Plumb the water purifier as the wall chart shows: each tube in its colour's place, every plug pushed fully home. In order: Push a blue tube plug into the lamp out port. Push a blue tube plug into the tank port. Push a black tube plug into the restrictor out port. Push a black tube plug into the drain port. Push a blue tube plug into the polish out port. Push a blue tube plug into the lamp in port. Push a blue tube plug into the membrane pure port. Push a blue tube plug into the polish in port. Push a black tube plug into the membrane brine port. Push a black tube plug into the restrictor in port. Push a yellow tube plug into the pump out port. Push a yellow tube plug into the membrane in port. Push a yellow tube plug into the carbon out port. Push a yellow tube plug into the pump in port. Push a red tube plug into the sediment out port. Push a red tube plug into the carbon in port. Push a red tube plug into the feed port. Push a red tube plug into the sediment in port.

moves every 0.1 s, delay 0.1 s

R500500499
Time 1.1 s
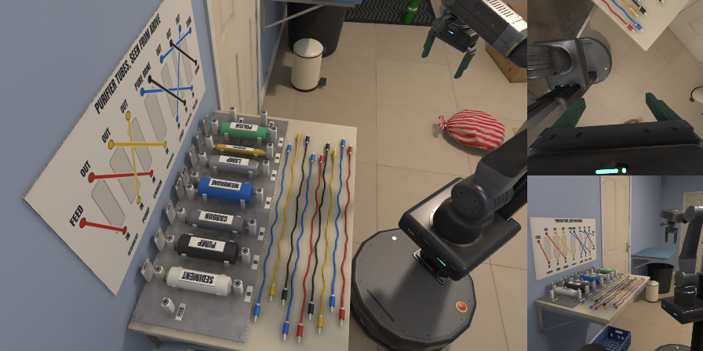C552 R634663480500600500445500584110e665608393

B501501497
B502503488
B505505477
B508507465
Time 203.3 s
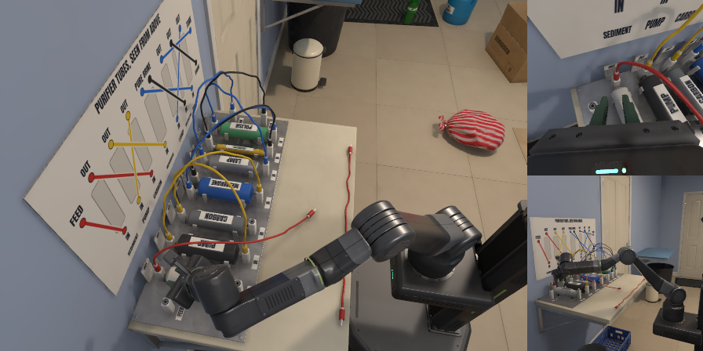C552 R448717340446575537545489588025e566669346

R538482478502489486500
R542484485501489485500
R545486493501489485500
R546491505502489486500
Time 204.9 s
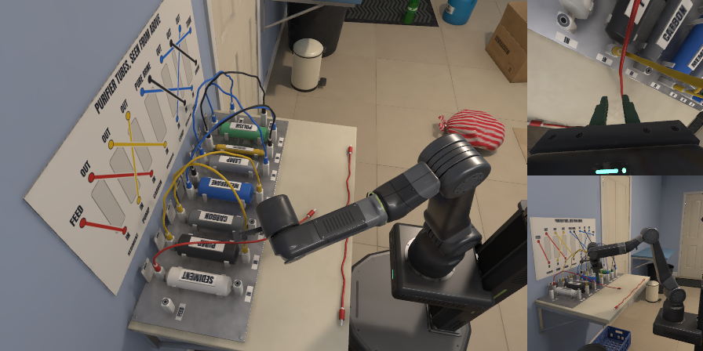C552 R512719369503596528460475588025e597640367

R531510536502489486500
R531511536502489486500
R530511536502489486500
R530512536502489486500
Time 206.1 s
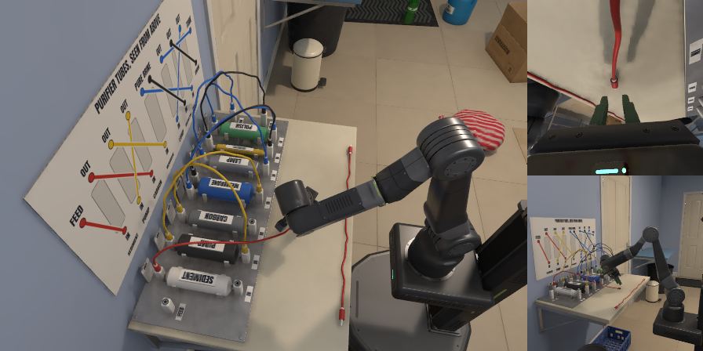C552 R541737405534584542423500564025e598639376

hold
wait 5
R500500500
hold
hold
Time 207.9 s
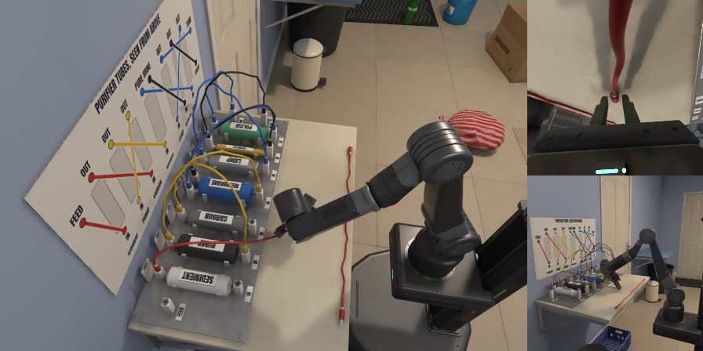C552 R540746404535584542423500564025e593641375

hold
R501500500500500500475
hold
hold
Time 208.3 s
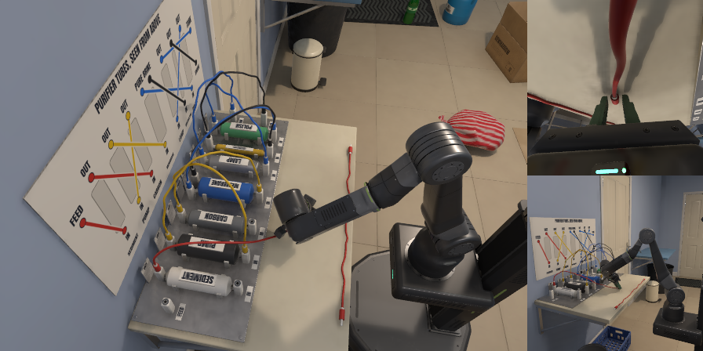C552 R540746404535584542423500564025e593641375

R501499501
hold
hold
R501493500499501501500
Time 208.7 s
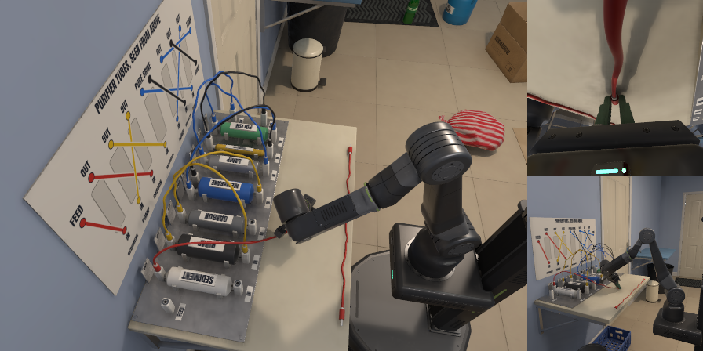C552 R540746405535584542423500564013e593641375

R500481499498501503500
R499474498496502506500
R498475497493505511500
R496477497490506514500
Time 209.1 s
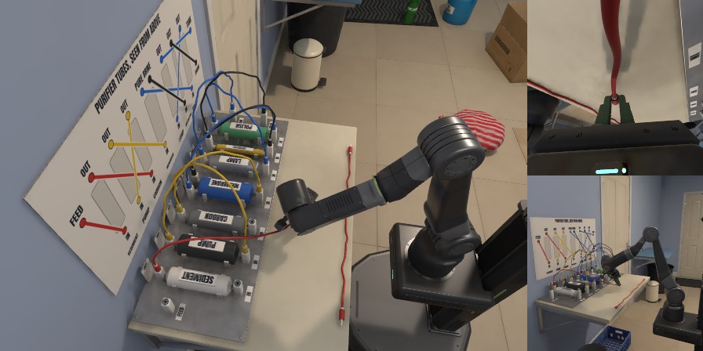C552 R540738404530588537425498566013e598638377

R495477497490506514500
R493478495490506514500
R490479493490506515500
R486481492490506515500
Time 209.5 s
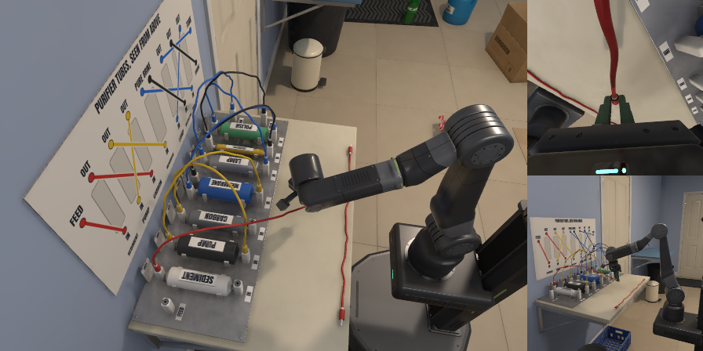C552 R537729402512597520433493574013e611634380

R482486489490506515500
R478489488490506514500
R477489488490506514500
R477490488490506515500
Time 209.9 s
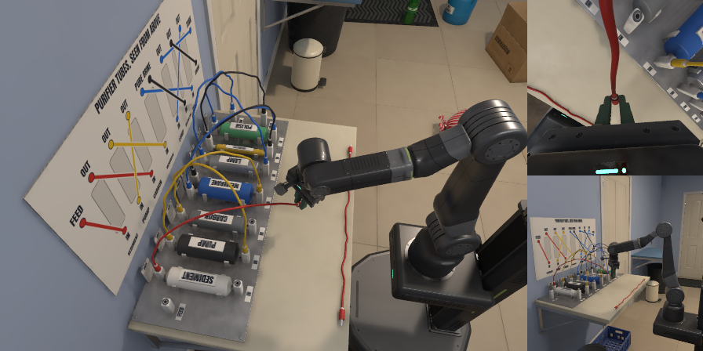C552 R528722397491599505442491581013e618632381

R478489488490506515500
R478489488490506515500
R477489489490506515500
R476491490490506515500
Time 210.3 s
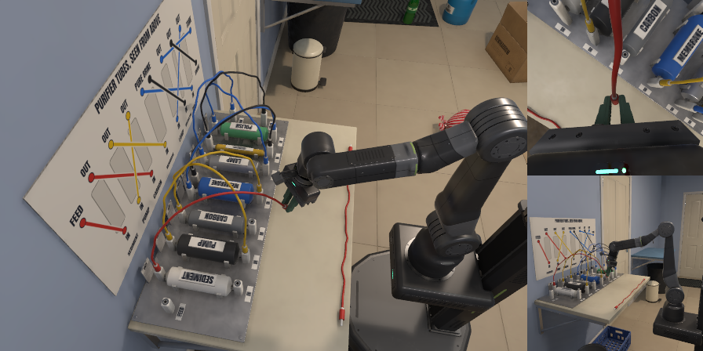C552 R518718392469595492452491587013e622631382

R475492491490506515500
R475494494490506515500
R475498496490506515500
R475503498490506514500
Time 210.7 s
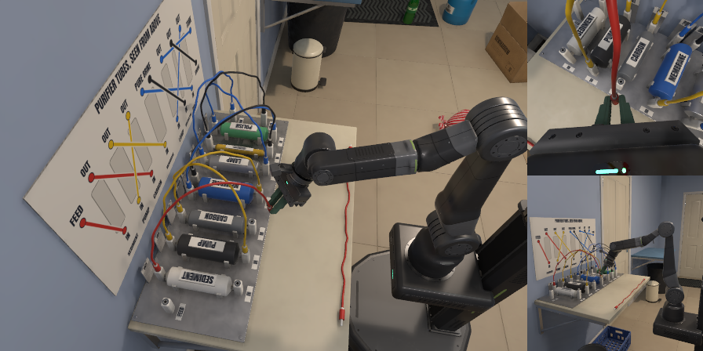C552 R506715389448583483462495592013e622631383

R476507499491505514500
R480510500494504511500
R486512500497502505500
R491509500
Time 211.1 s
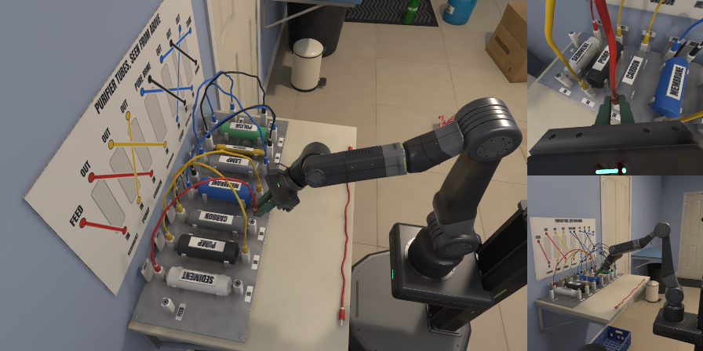C552 R496719388433571478469500595013e617632383

R496504500
R500501500
hold
hold
hold
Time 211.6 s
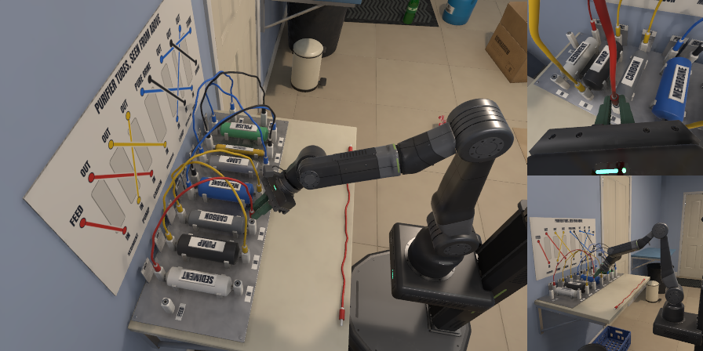C552 R494721388433571478469500595013e613633384

R500503500
R499508500500500501500
R500510500
R501510500
R501512500
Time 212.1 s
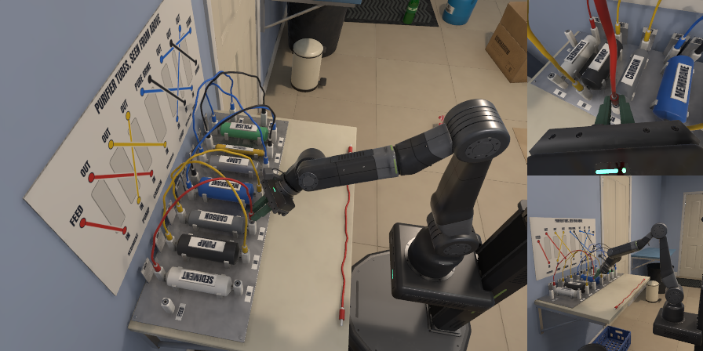C552 R494724388432570478469500595013e612634384

R500514500
R499516500
R499516500
R499514500
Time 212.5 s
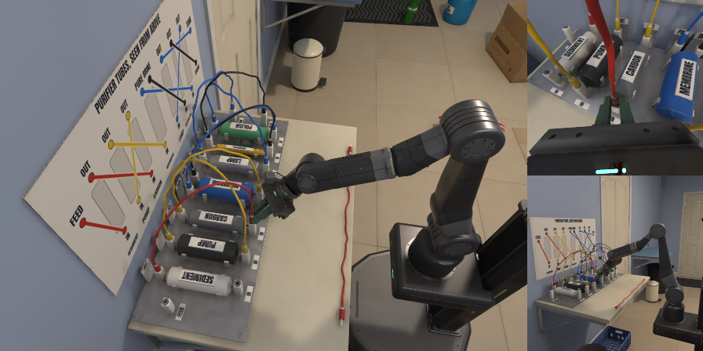C552 R494728388431569478469500595013e609634384

R499512500
hold
hold
R500507500
R501502500500500497511
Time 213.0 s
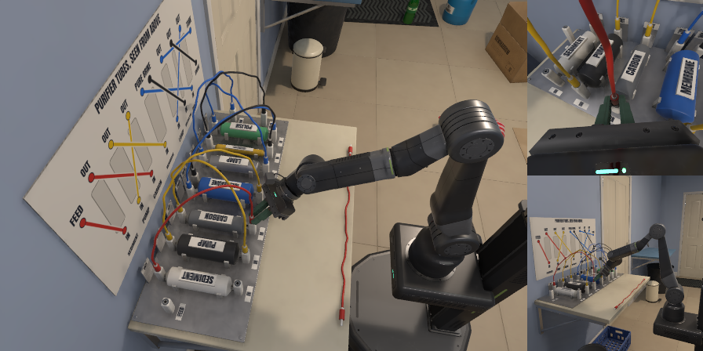C552 R494729388431568477469500595013e609634384

R502501500
hold
hold
R502497501
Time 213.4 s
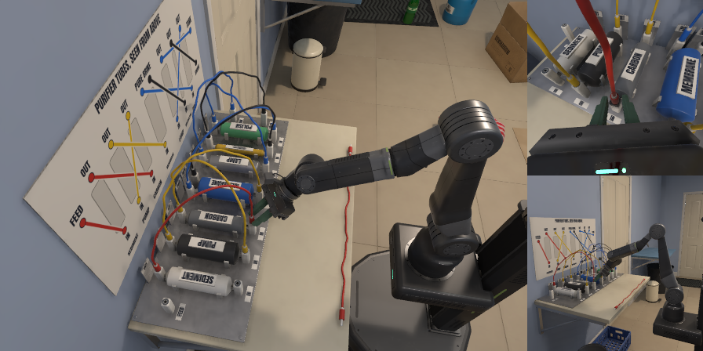C552 R494729388432570477469501595024e609634384

R510490503
R520483506500501499500
R524481508497505497500
R524484508494508493500
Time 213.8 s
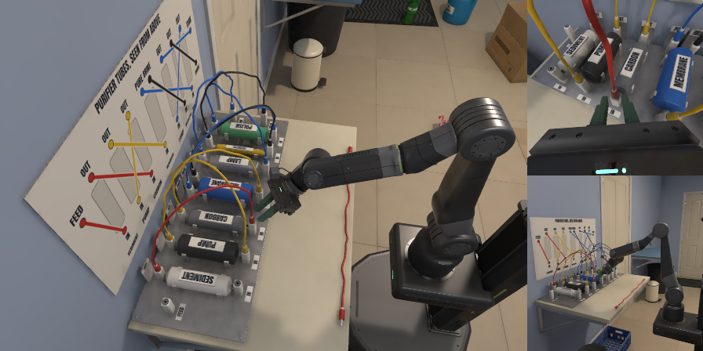C552 R500724390433571478470501596024e614633384

R522487505492510490500
R522490502491512490500
R521493495491512490500
R520497488491511489500
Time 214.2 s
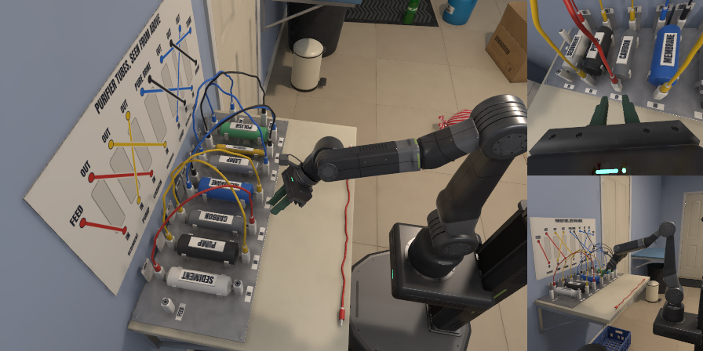C552 R510719392439577479488517598024e624631384

R518500484491511489500
R517501482491512490500
R517502481491512490500
R516503480491511489500
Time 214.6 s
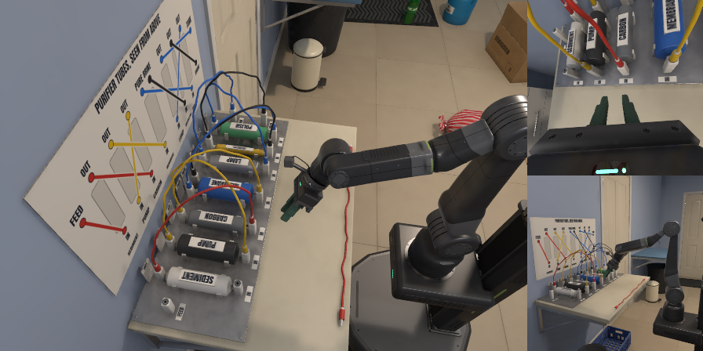C552 R517719385448583478509531595024e630630383

R515503480491511489500
R514504480491512490500
R514504479491512490500
R514504479491511489500
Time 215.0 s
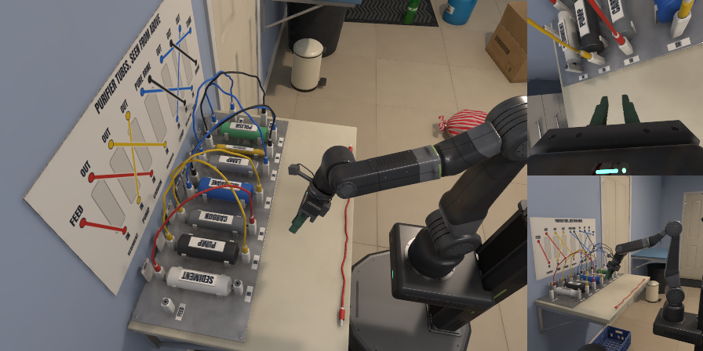C552 R524721376458587475531540586024e632630382

R514503480491511489500
R514503480491511490500
R514503479491511490500
R514503479490512490500
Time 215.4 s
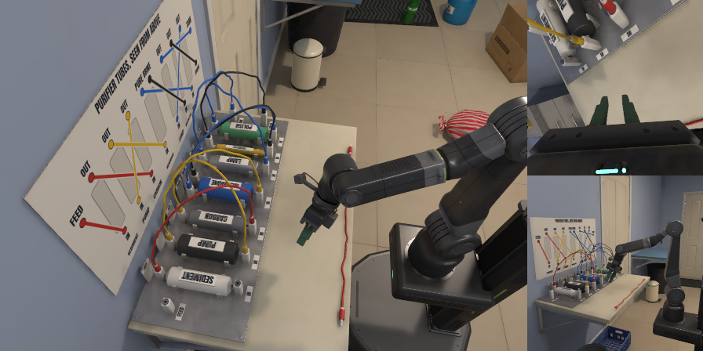C552 R530722366467589470552544573024e633630381

R514503479490512490500
R514503479491511489500
R514503479491511489500
R513503479491512490500
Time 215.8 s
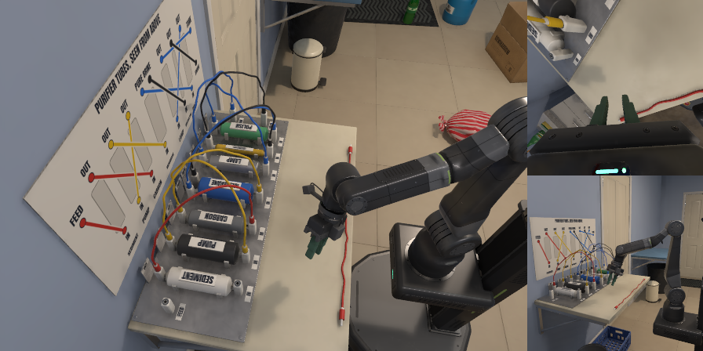C552 R536724357475589462571543555024e634630381

R514502479491511490500
R514502479490511490500
R513502479490512490500
R513502480491512489500
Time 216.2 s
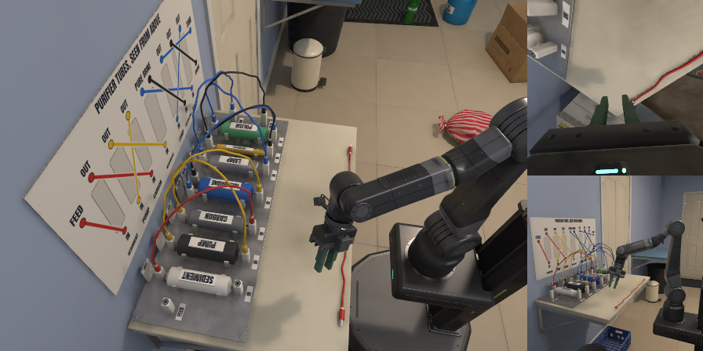C552 R542725347481586453586538535024e634630381

R513503480491511489500
R513503479491511490500
R513504479491512490500
R513505480491512490500
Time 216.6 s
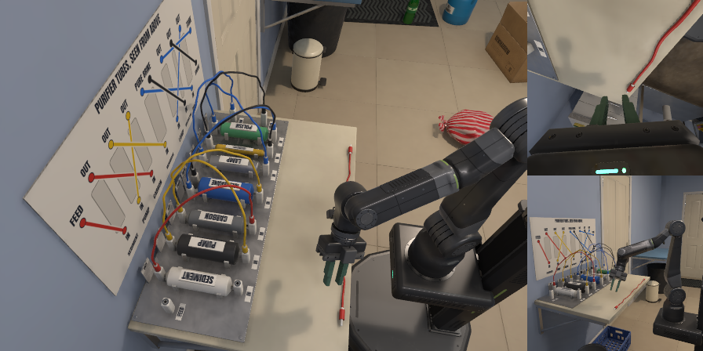C552 R547726338485582445595527514024e635630381

R512506480490511490500
R511508481490511490500
R511512483491511489500
R509514485491511490500
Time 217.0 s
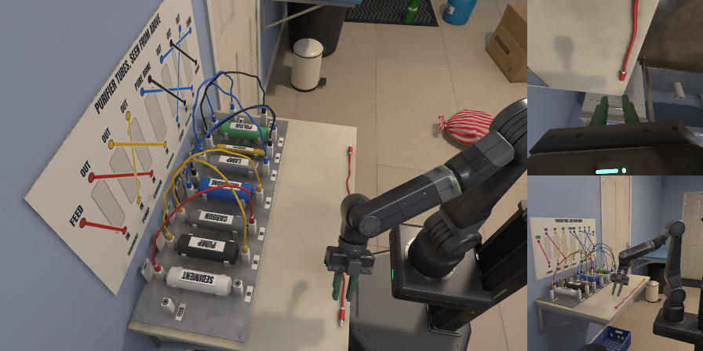C552 R552730329487576436599512494024e634630380

R506516490493509492500
R504516495495506495500
R502511497497503498500
hold
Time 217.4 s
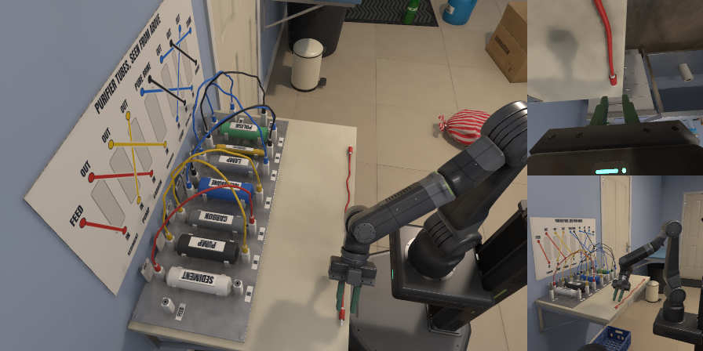C552 R555737325487571431598500482024e630630379

hold
hold
hold
R500508501501501499500
R500516501
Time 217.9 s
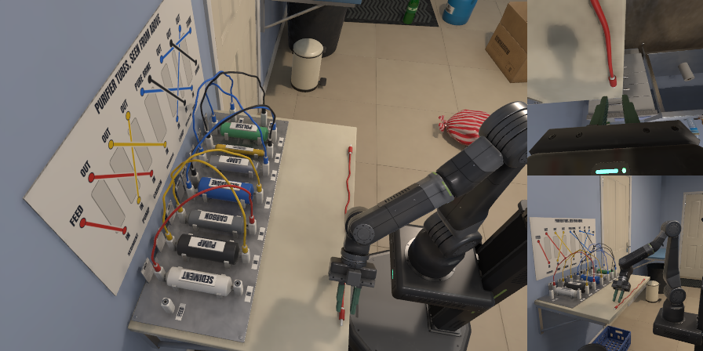C552 R554738325487571431598500481024e629630378

R500517501
R501514501
R501510501
R500508501
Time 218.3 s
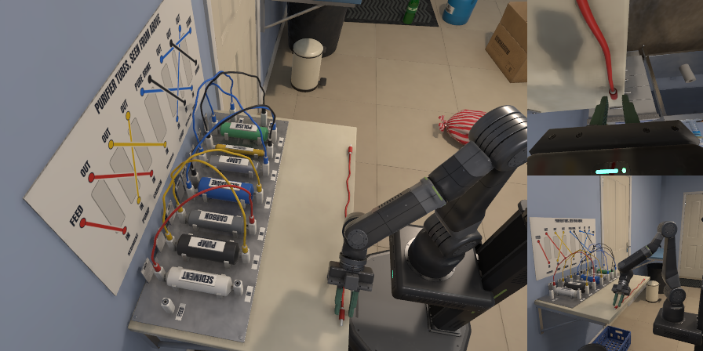C552 R555745325487571431598499481024e623631376

hold
hold
hold
R501500500500500501475
hold
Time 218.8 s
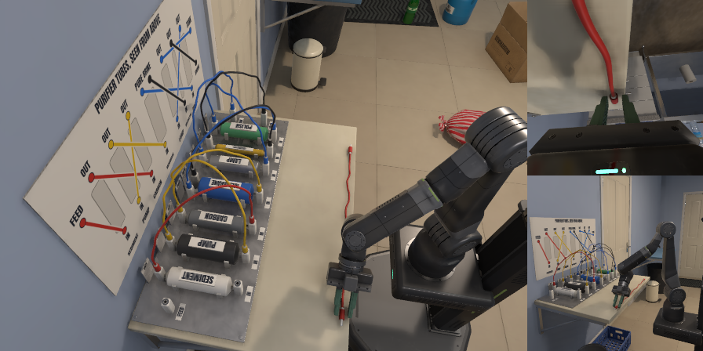C552 R554746325487571431598499481024e621632376

R500499500500500500500
hold
hold
hold
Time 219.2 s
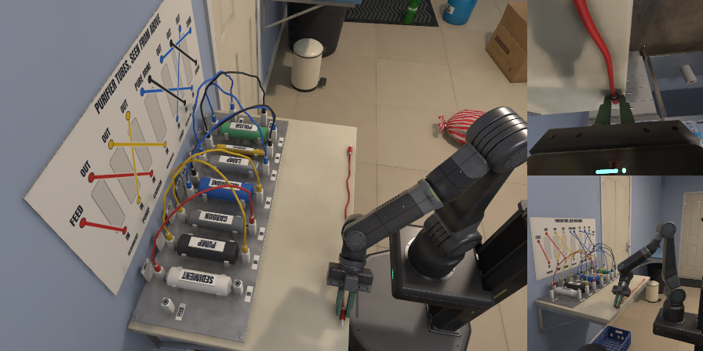C552 R554746325486571431598500481013e621631376

R500494497501500500500
R499482490502499501500
R498472483506496502500
R496466479511494504500
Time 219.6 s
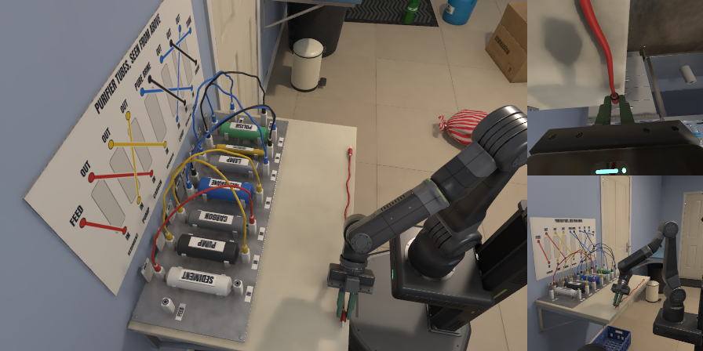C552 R554741322487573433598501482013e624631376

R495465475514492506500
R494467472515491506500
R487474472515492506500
R475483475515492506500
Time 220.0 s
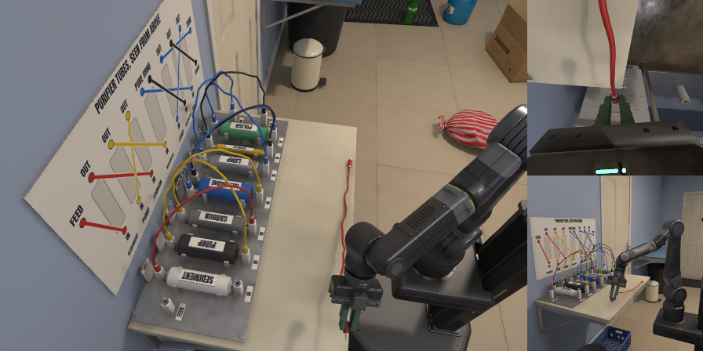C552 R551726311488585449599512496013e632630376

R464490483516491506500
R456492492516491506500
R453492498515492506500
R453493502515492506500
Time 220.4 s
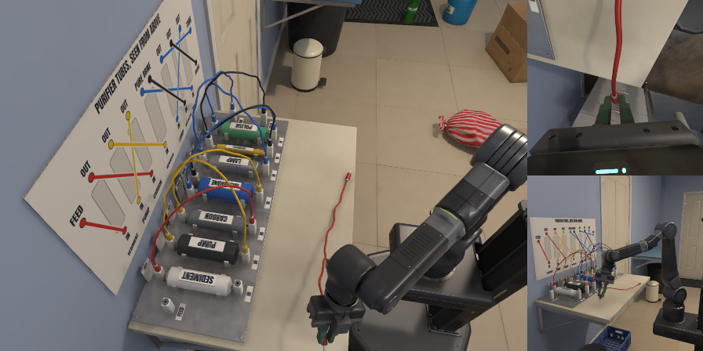C552 R534722304486594469597519513013e621633366

R453493504515491506500
R452492504515491506500
R452492505516492506500
R453493506516492507500
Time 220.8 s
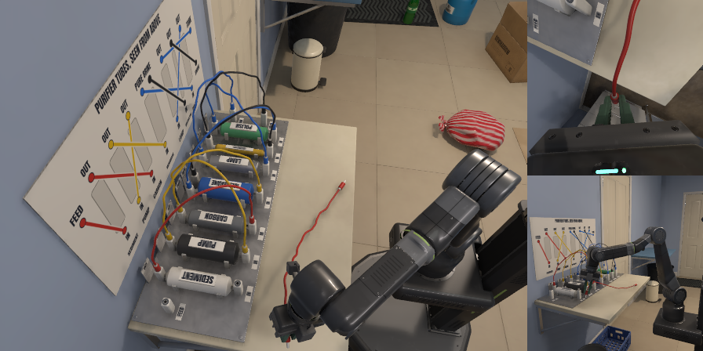C552 R513719306481598489593522530013e606639355

R453493508515491507500
R452493509515491506500
R452493509516491506500
R453494510516491507500
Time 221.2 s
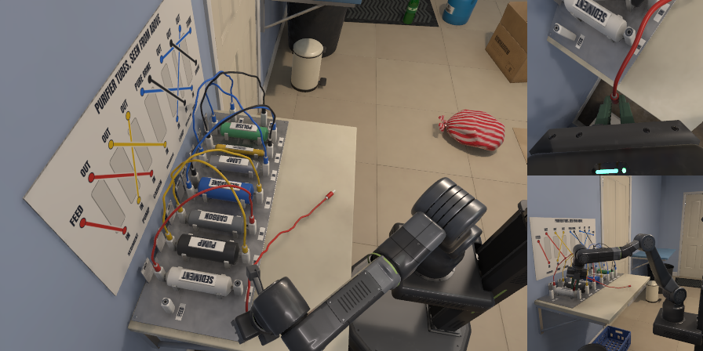C552 R492716309472596509586520548013e592649346

R453495513515492507500
R453497516515492507500
R454499518516491506500
R455500520516491506500
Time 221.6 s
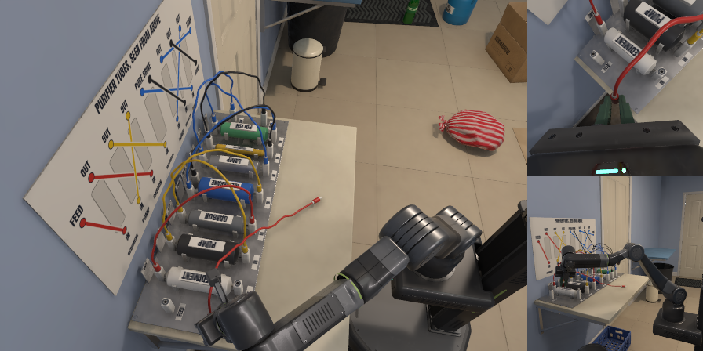C552 R470714315462588527577515562013e578662339

R456502522516491507500
R458505522515491507500
R463507520513492506500
R469508517511494505500
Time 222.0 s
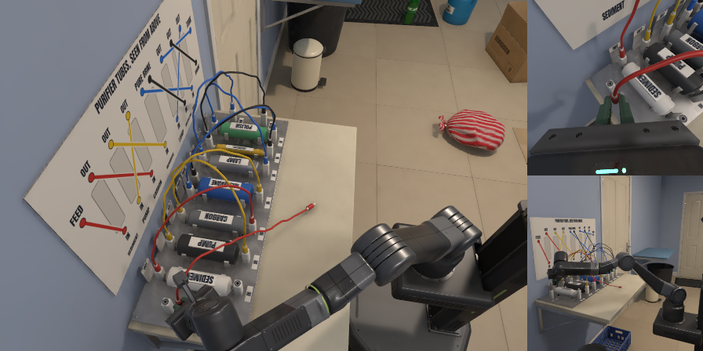C552 R451716324450577540567505574013e566676336

R476509512508496503500
R483510509504498502500
R490507506
R497502503
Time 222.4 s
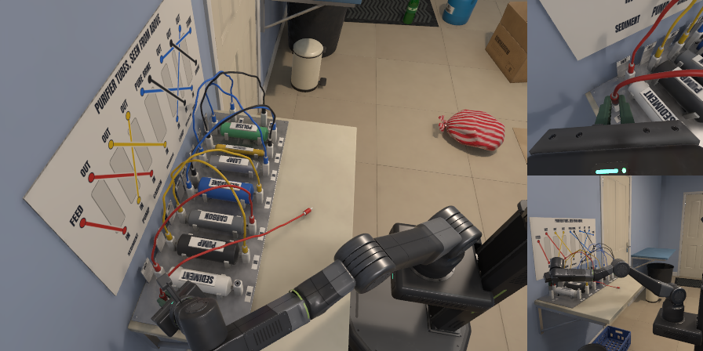C552 R441721329445571545563500578013e558687336

hold
R501499501
R501499501
hold
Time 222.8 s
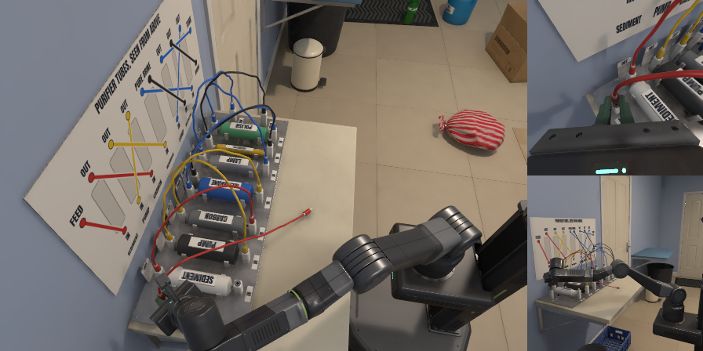C552 R440721329445570545563500578013e557688336

hold
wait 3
R502499502
hold
hold
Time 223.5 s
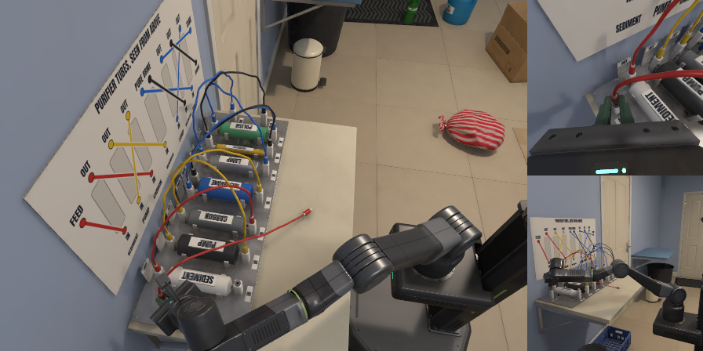C552 R440721329445570545563500578013e558688336

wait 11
R501501501
R500505501501499500500
R500508501
R501509501
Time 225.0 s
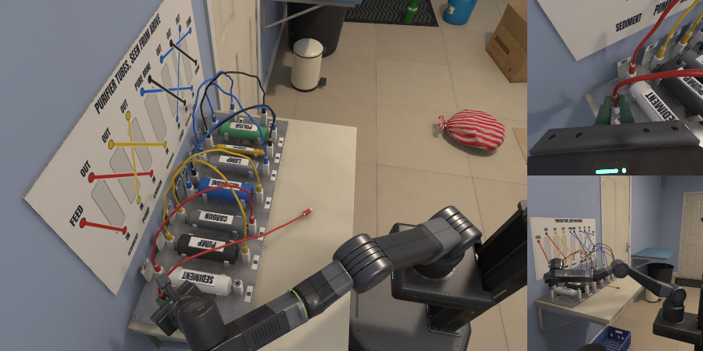C552 R440723330445570545563499578013e558688336

R502511501
R501512502
R500516502
R500516503
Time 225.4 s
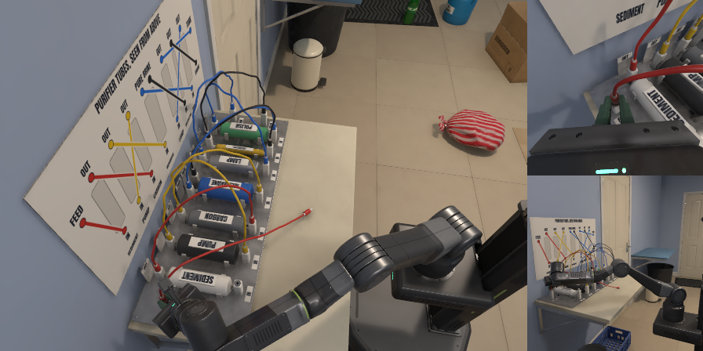C552 R440727329444570545562500578013e558687336

R500515502
R500511502
hold
hold
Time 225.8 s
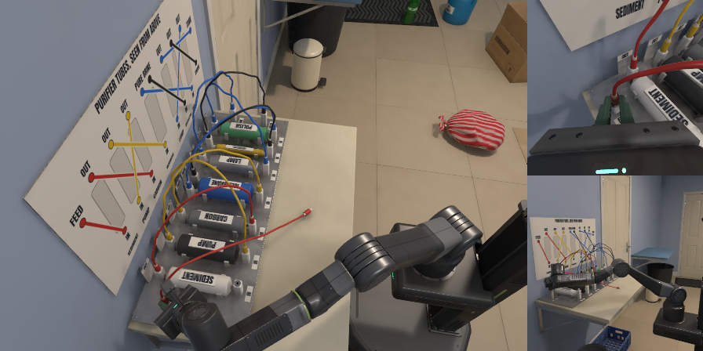C552 R440728329443568545562500578013e558687336

R501506502
R502501501499500497512
R502500501
hold
hold
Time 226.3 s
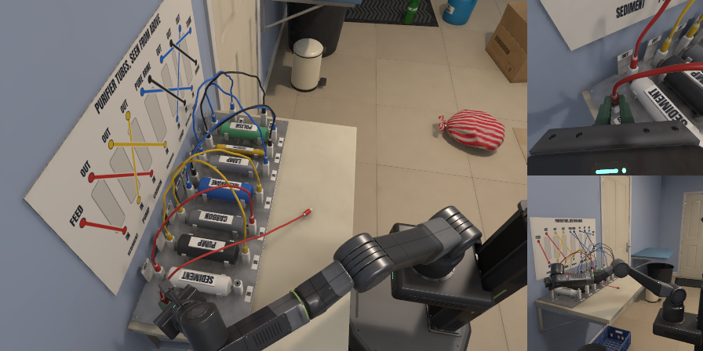C552 R440728329444570545562499578013e558687336

hold
hold
hold
hold
R503497500
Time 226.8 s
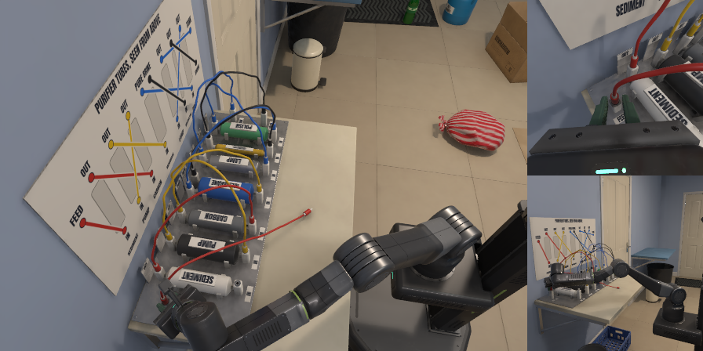C552 R440729330445570545562499578025e558687336

R512491497
R523484494
R535483496500495495500
R541487500500490489500
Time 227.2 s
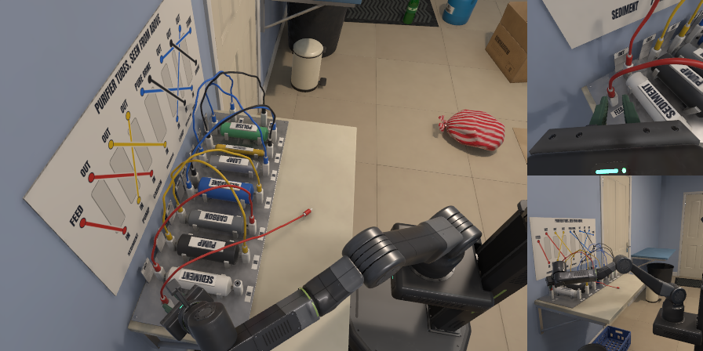C552 R447725327445571544561498579025e562680337

R544490506501488487500
R544494510501488486500
R544496515501488486500
R543497518500488486500
